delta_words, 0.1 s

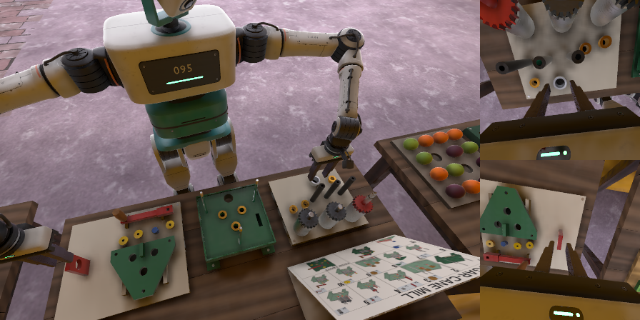R -479 641 121, 0 100 0, -97 0 -25, 30. L 315 700 437, 0 100 0, -97 0 -26, 51. Base. Camera 760, 1 81 59, 100 -2 0

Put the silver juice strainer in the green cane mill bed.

R right 0 L down 18 B500500500
